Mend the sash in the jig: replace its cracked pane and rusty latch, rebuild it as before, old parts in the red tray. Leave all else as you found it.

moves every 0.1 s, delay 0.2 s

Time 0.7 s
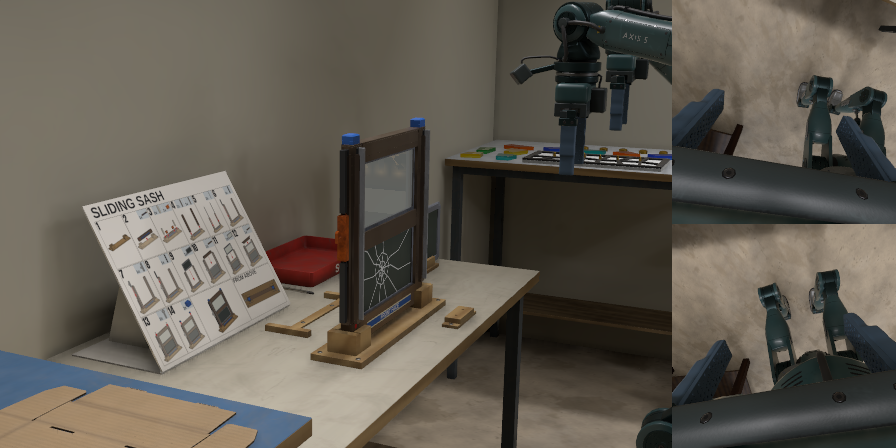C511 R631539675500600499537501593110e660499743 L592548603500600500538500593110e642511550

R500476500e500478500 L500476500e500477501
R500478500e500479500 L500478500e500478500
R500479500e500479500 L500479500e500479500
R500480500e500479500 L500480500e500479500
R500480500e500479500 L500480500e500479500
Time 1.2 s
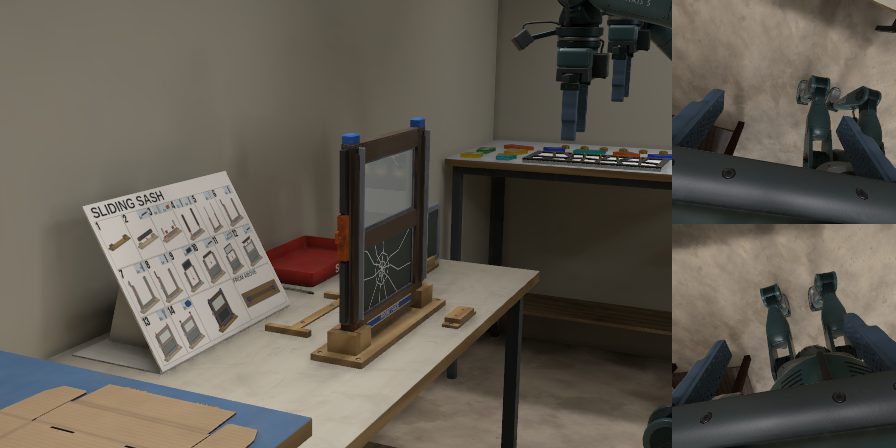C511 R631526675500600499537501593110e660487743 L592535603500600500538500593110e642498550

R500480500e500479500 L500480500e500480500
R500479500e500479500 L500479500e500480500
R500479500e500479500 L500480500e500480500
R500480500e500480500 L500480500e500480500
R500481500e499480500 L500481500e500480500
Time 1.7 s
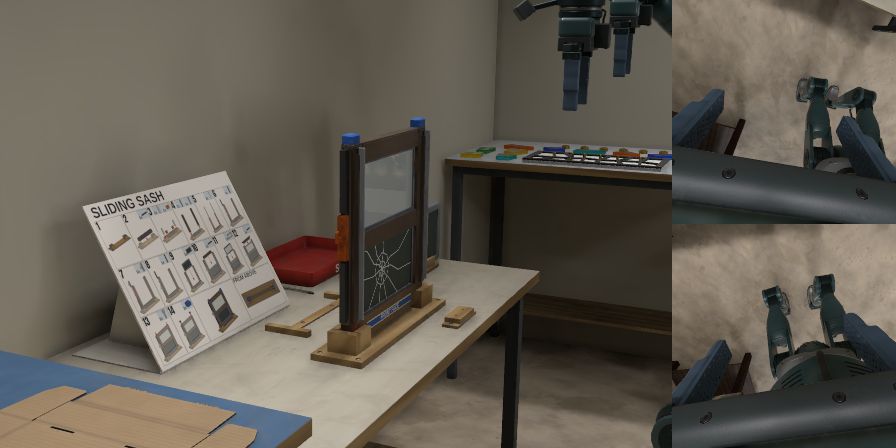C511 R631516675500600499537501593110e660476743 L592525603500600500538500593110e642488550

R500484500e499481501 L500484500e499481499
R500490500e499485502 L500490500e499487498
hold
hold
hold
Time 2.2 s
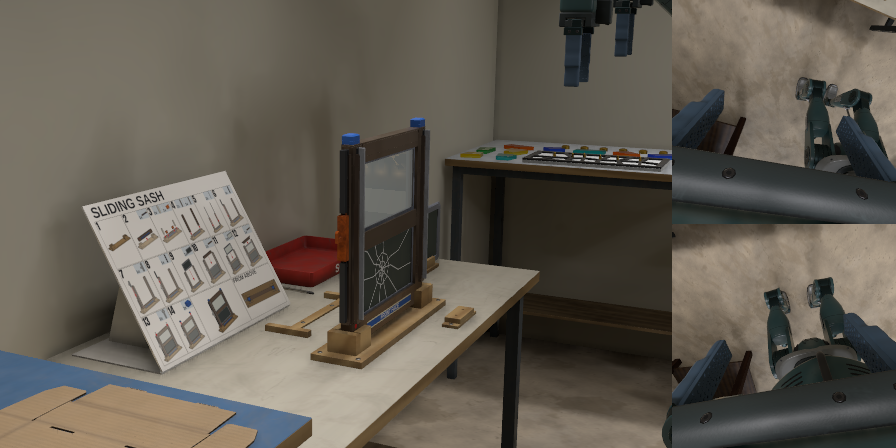C511 R631508675500600499537501593110e660466744 L592516603500600500538500593110e642478550

hold
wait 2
B502503499
B506507499
B510511498
B513515497
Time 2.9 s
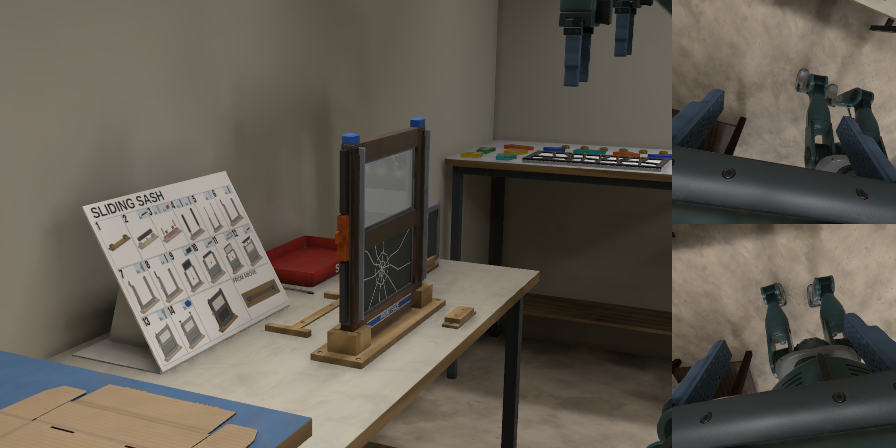C511 R631508675500600499537501593110e659466743 L591516603500600500538500593110e642478549

B516518496
B519522496
B522525496
B524528495
B526531494
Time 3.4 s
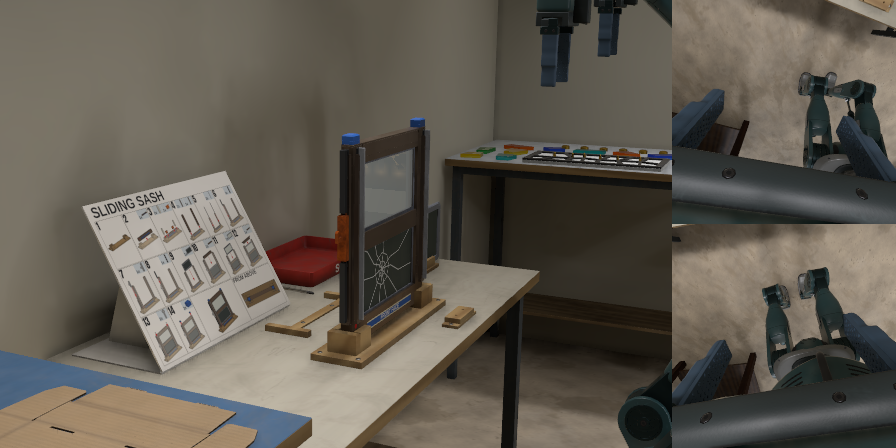C511 R623507672500600499538501592110e651466739 L583516600500600500539500592110e631478545

B529534494
B531536493
B532537493
B533538493
B534538493
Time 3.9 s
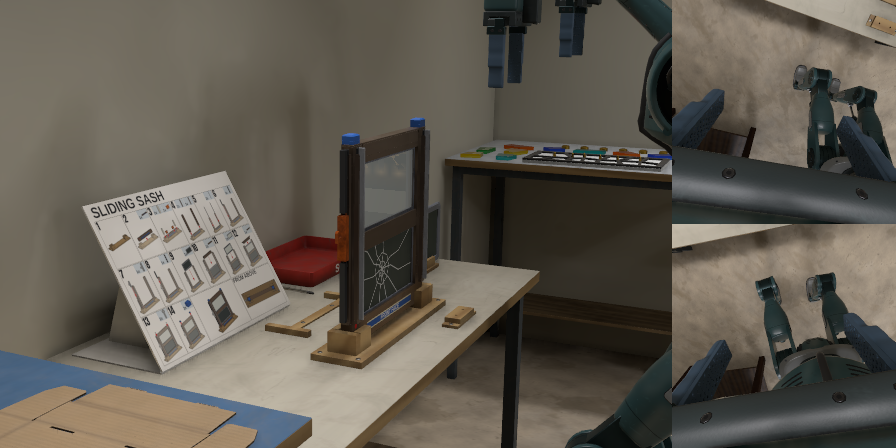C511 R602507662500600499540501592110e633466730 L560516592500600500541500591110e609478536

B534539492
B534540492
B534540493
B534538493
B533537493
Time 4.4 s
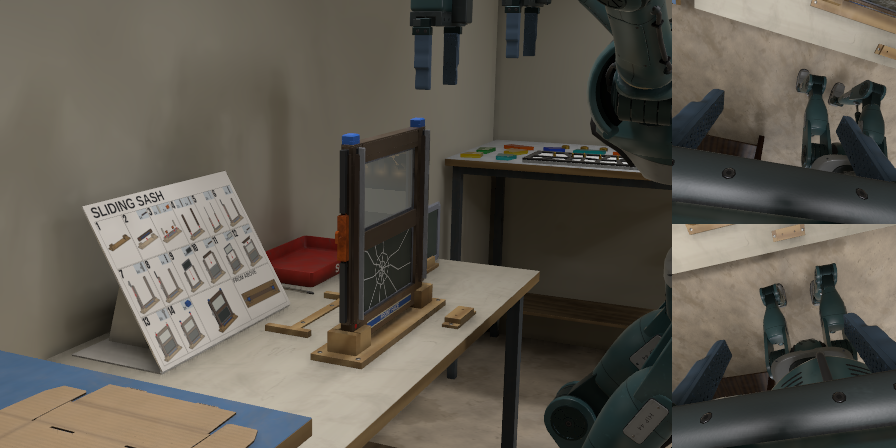C511 R578508653500600499543501590110e611466719 L534516583500600500543500590110e581478527

B531535493
B529534494
B527532494
B525529494
B522526495
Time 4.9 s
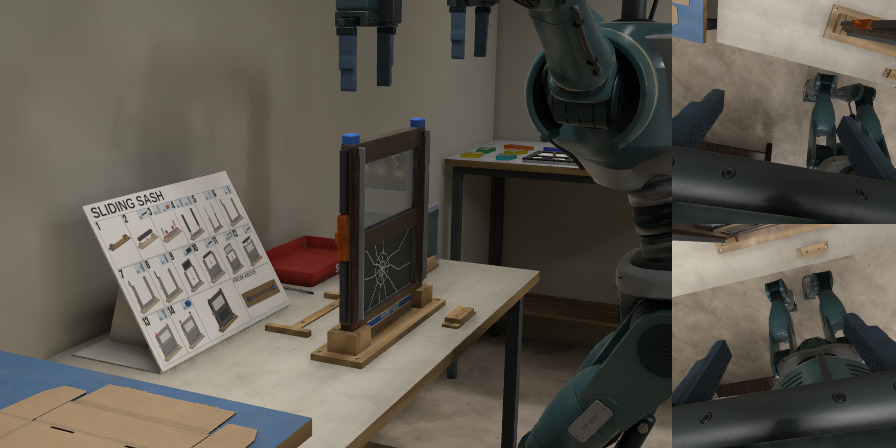C511 R557508645500600499545501589110e589466710 L511516577500600500545500589110e555478518

B520523496
B517519497
B513515497
B510512498
B507508498
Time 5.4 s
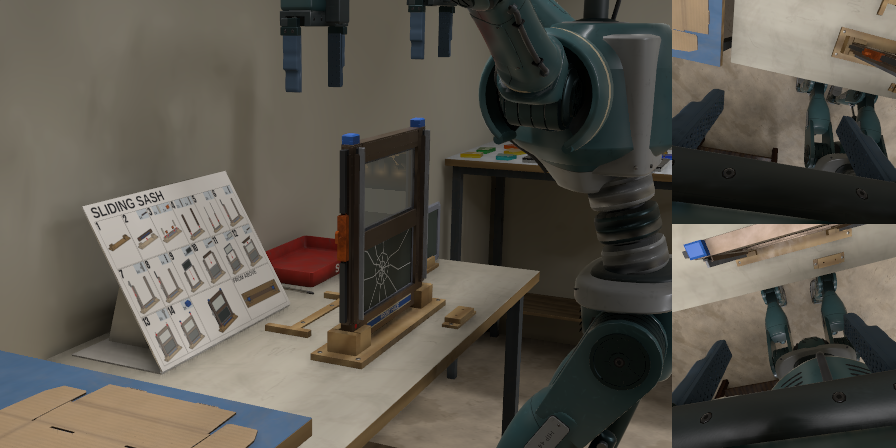C511 R540508639500600499547501589110e575466704 L493516571500600500547500588110e537478513

hold
hold
hold
hold
hold
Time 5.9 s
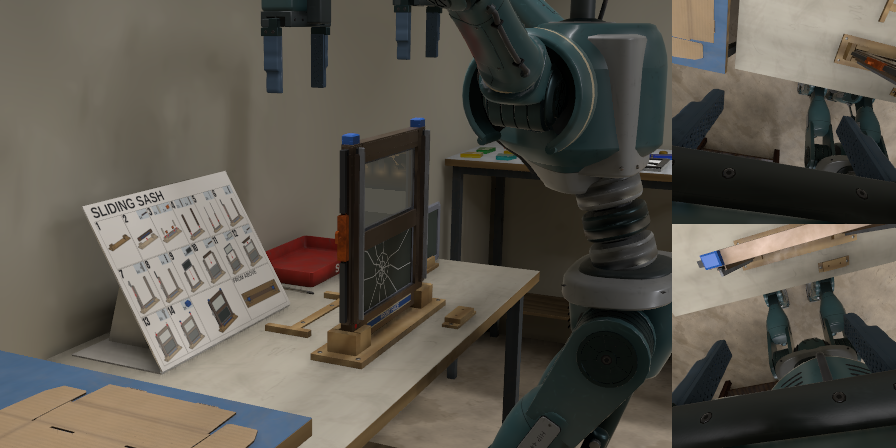C511 R535508638500600499547501588110e571466703 L488516570500600500548500588110e532478511

hold
hold
hold
R500500499
R502500498498500499500
R504499495496501498500
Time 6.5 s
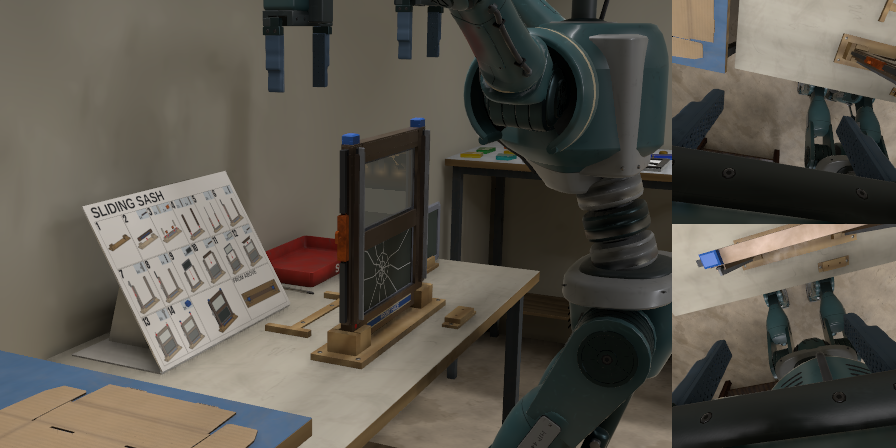C511 R535508638500600499547501588110e571466703 L488516570500600500548500588110e532478511

R507499492493502497500e504498503
R509498487491503496500e506496503
R512495484489504495500e506497504
R514493481486505494500e507498506
R515490478483506493500e508498508
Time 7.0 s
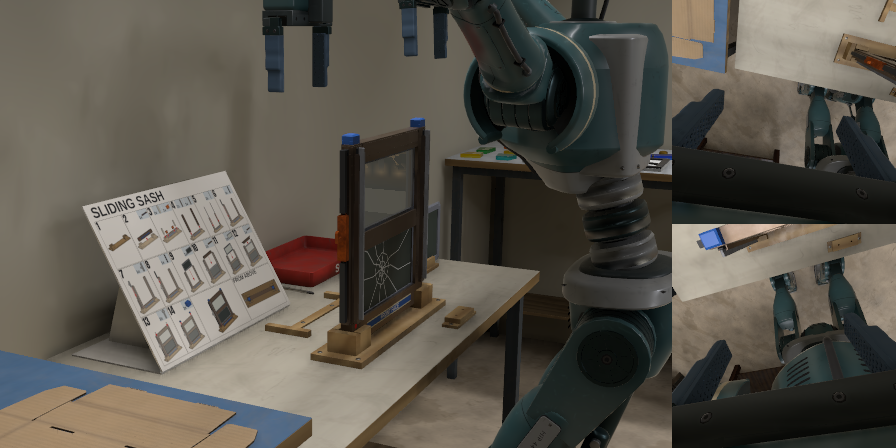C511 R538507633505599488550508586110e572466704 L488516570500600500548500588110e532478511

R517486475481508491500e509498508
R518481473479509489500e510498509
R518476472478511488500e511499510
R517470471476513486500e512499510
R514464471474515484500e513499511
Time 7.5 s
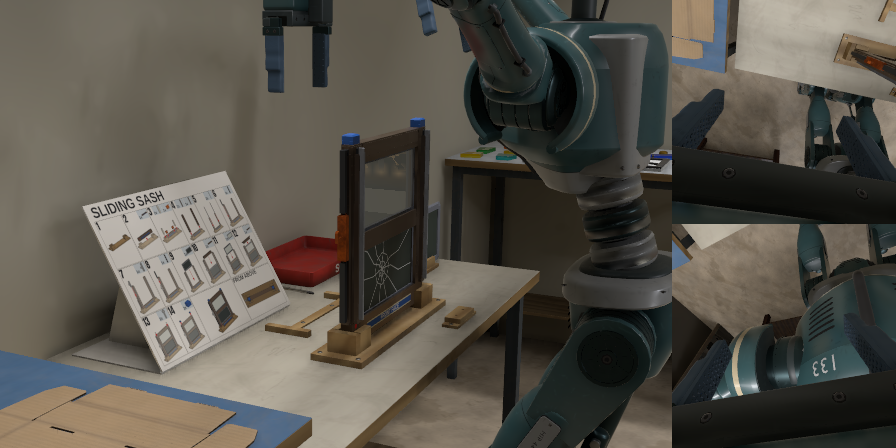C511 R547499621516588456564525573110e576464707 L488516570500600500548500588110e532478511

R511457473473517482500e514499512
R506451477473518480500e515499512
R501447481472520478500e516499512
R495444487472521476500e517500513
R488442494472522473500e517501513
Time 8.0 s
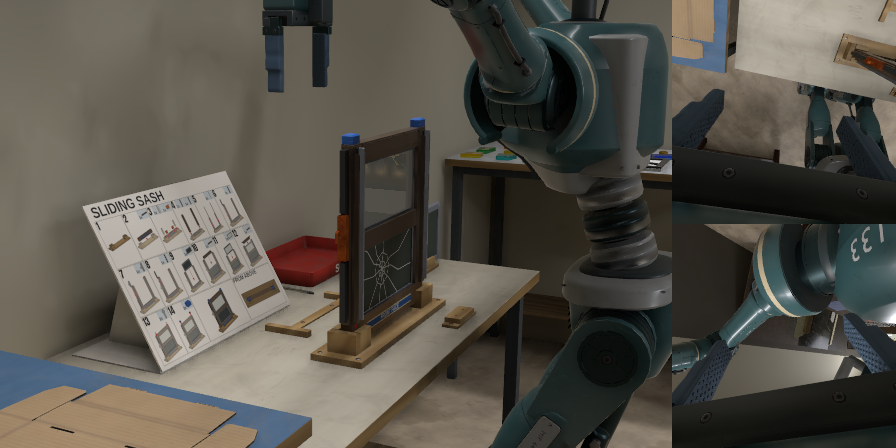C511 R553477607519551416589527537110e584463713 L488516570500600500548500588110e532478511

R482443501472523470500e516503513
R477446508472523466500e515504513
R473452515472521462500e514505513
R470460521473520459500e512505512
R468471526474518456500e511506512
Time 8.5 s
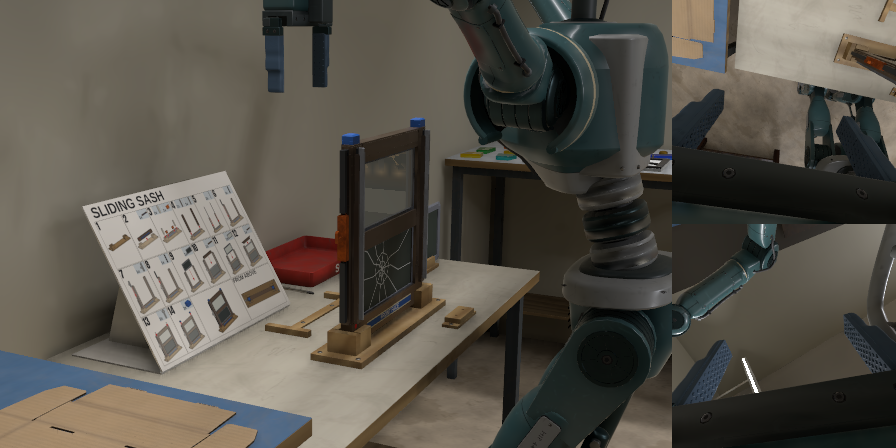C511 R545448607493499400598480494110e592464719 L488516570500600500548500588110e532478511

R468481529474516454500e510507511
R468493530474514453500e509508510
R471504530475512452500e508508510
R475513529477511452500e508508510
R480521527479510454500e508507509
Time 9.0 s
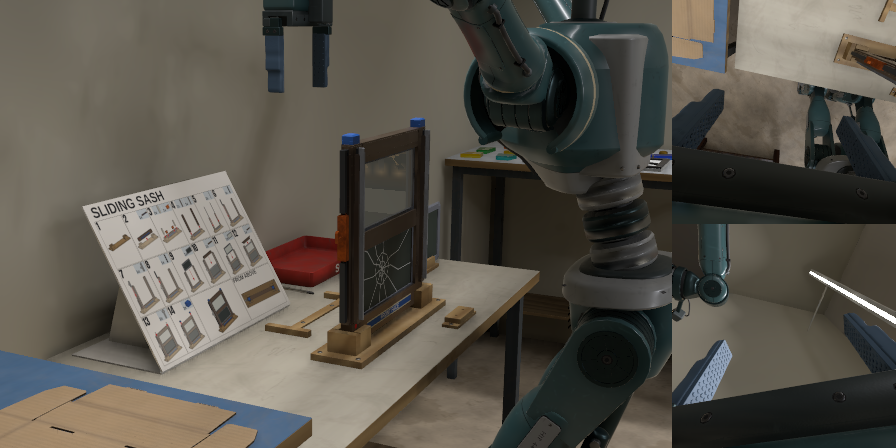C511 R528438621453477415547412498110e598467725 L488516570500600500548500588110e532478511

R486528525481509455500e509507508
R492534521482508456500e509506508
R499537517484507458500e508506507
R505537514486507461500e508505506
R510536510488506463500e507505505
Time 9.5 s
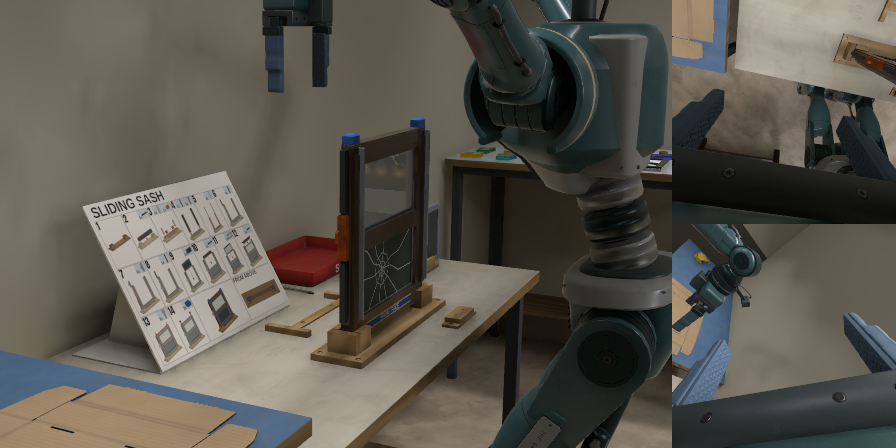C511 R520451634430500429469410531110e603471730 L488516570500600500548500588110e532478511

R513534507489504466500e506505505
R516532505491503469500
R518528505493503472500
R518524503494503476500
R517520502495502479500
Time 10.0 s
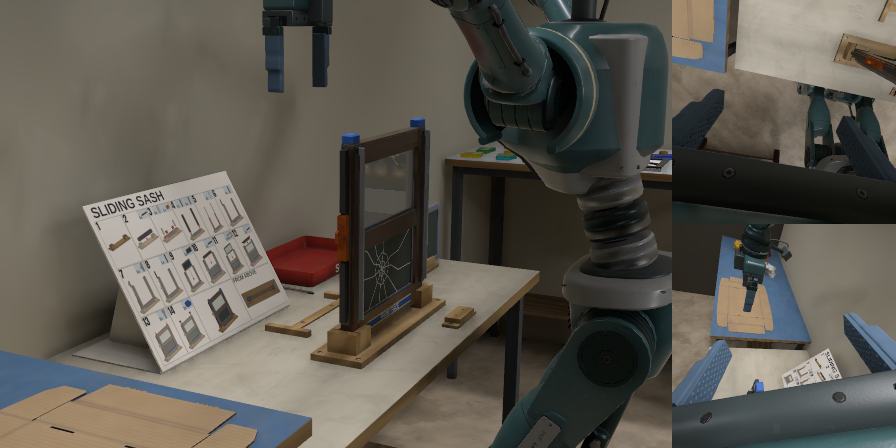C511 R526469638434530432427453550110e606474733 L488516570500600500548500588110e532478511

R515516501496501483500e504501501
R513512500497501486500
R510508500498500490500
R506505500499500494500
hold
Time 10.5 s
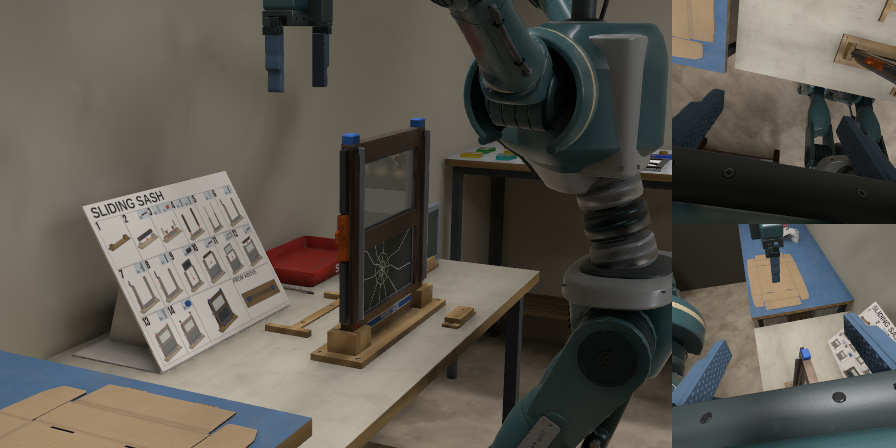C511 R534478639444545430418483555110e609475734 L488516570500600500548500588110e532478511

R501501500
hold
hold
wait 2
L499501498501500500500
L499502495502501500500
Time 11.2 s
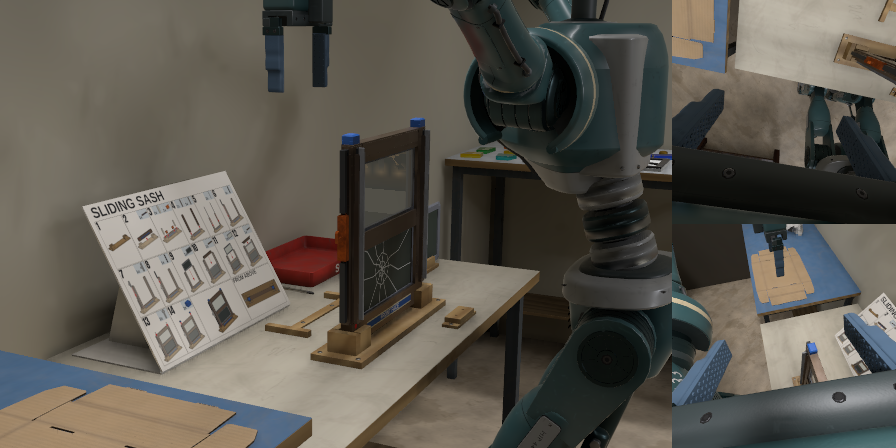C511 R535479639446547430417486555110e609475735 L488516570500600500548500588110e532478511

L498503493503501500500e502509493
L497505491504502500500e503512491
L496507490504503500500e503516489
L496510488505504500500e502521488
L496512489506505500500e501525487
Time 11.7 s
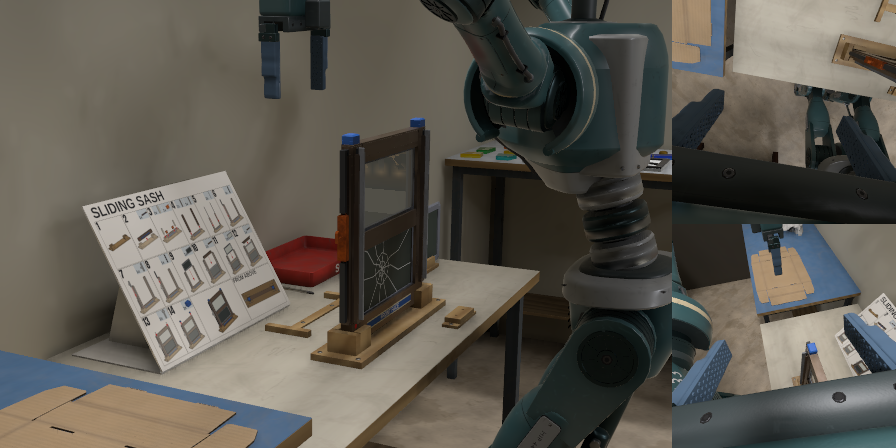C511 R535479639446547430417486555110e609475735 L487517567500600504549496587110e533482508

L495514491508506500500e500529487
L495517494508508500500e497532489
L494519498508510500500e493535492
L494521503508513501500e491536495
L493522509509515502500e487538499
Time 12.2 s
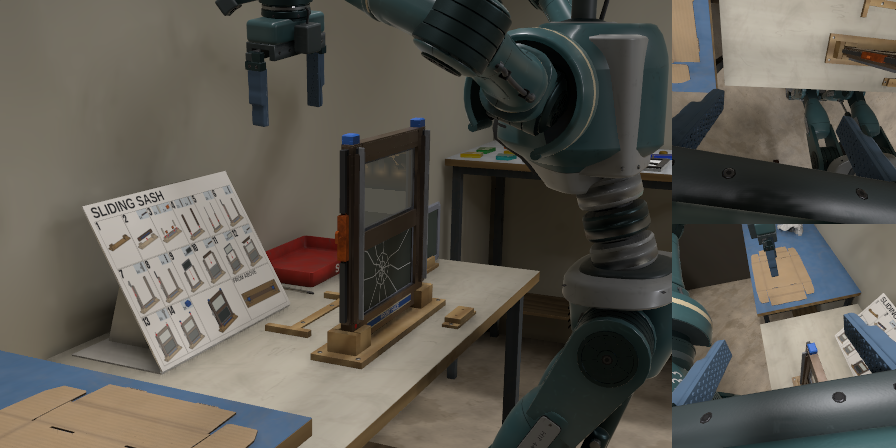C511 R535479639446547430417486555110e609476735 L484525562501598518559485579110e533496502

L494521517508517502500e482539504
L495519524508519502500e477536510
Re500500500 L497517530507520502500e476532514
L500513535507520501500e474526517
L504508540506520501500e473519520
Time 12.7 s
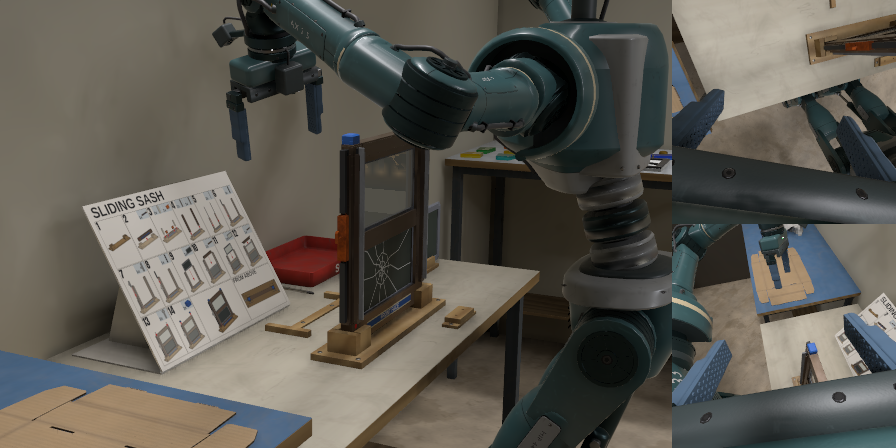C511 R535479639446547430417486555110e609476735 L481536570506595532580476555110e525516503

L507505542505520500500e472514524
L509501542503521502500e472508526
L510498542502521503500e472502529
L511496541500521504500e473496530
L512494539499521505500e474490532
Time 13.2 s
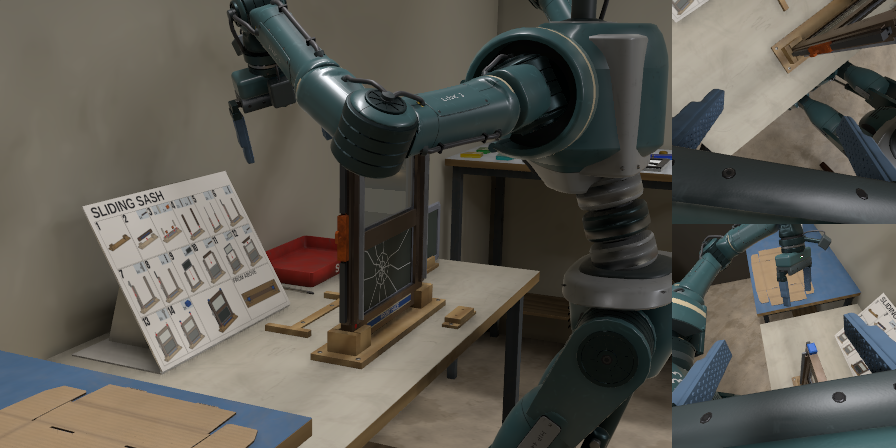C511 R535479639446547430417486555110e609475735 L484539591517592536595475520110e511525514

L513494536497521506500e477485531
L514493532496520507500e479481531
L513492528495518508500e484479530
L512493524494517508500e487477527
L510493520494515508500e490475526
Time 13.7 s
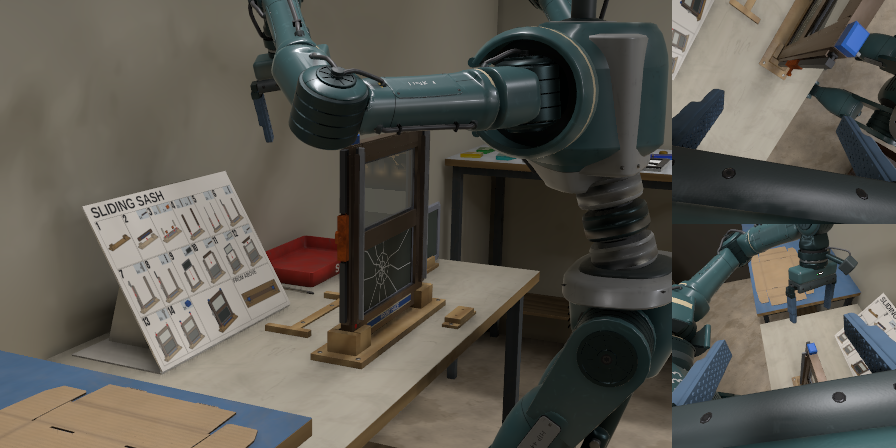C511 R535479639446547430417486555110e609475735 L491536610519595524598485484110e498519531

L509494516493513508500e493476522
L508494513493511508500e495477521
L506495511494510507500e498477516
L505496508495508506500e500479514
L504496506495506506500e500484512
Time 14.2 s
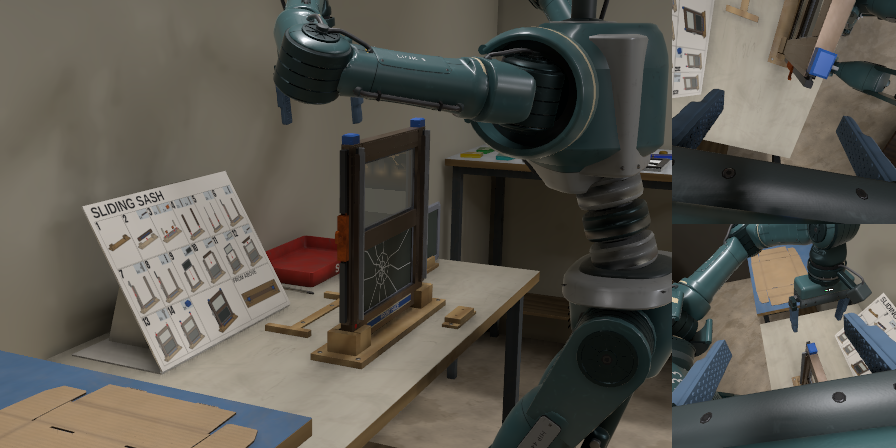C511 R535479639446547430417486555110e609475735 L496532619508599508592496461110e492507544

L503497504496505505500e500488510
L501498503497504503500e501489506
L500498501498502502500
L500499500
hold
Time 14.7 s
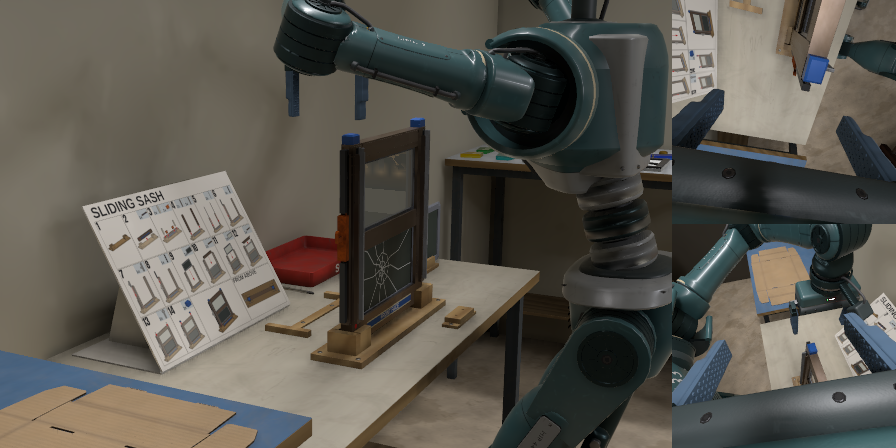C511 R535479639446547430417486555110e609475735 L497531622501600501588500452110e493498550

hold
R500513513506500495460 L506500511500500500460e501490508
R500528528513500490460 L513500523500500500460e500485520
R500541542518500485460 L520500537500500500460e498487534
R501547548522500483460 L524500544501500500460e498490543
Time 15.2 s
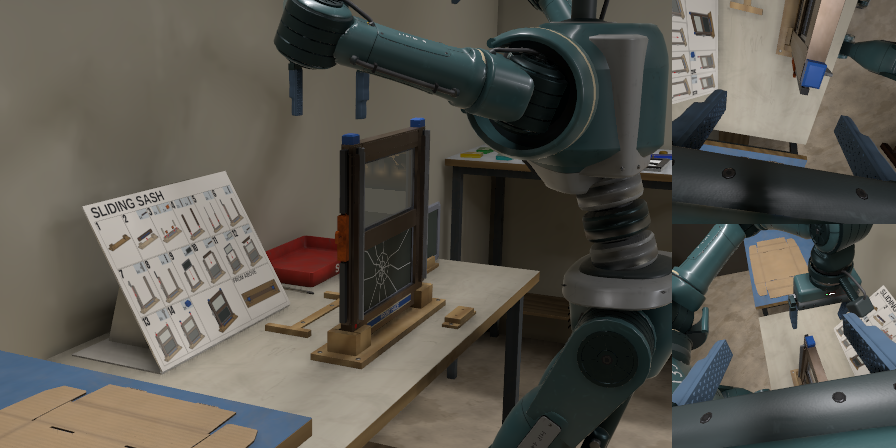C511 R535483642448553433417487554104e609476735 L499531624500600500588500452101e493496551

R502551552524500481460 L526500548501500500460e501489548
R502550553525500481463 L526500548500500500465e504489549
R502550554525500481500 L524500545500500500500e507491546
R502549554525500481500 L521500539
R502546552524500482500 L516500529501500500500
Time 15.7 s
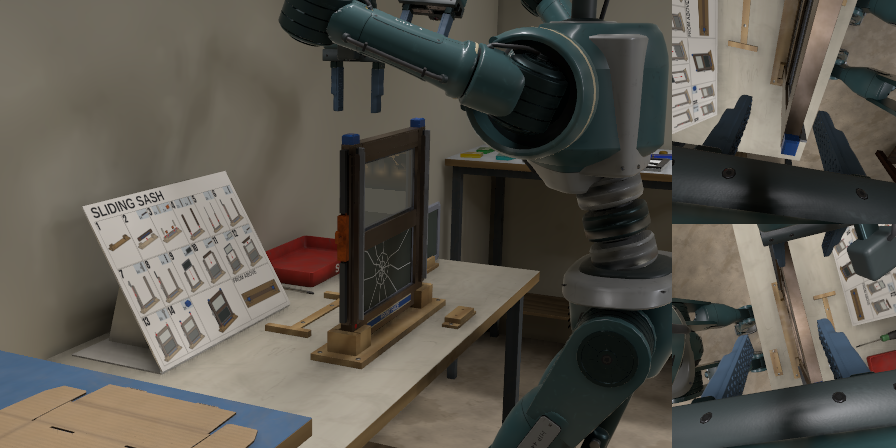C511 R536505665468585458414492550063e607479736 L510531645500600500588500452061e493490574

R502541547522500483500e485498496 L511500519
R501532537517500487500e487497495 L505500509
R501521525512500491500
R500511513507500496500
hold
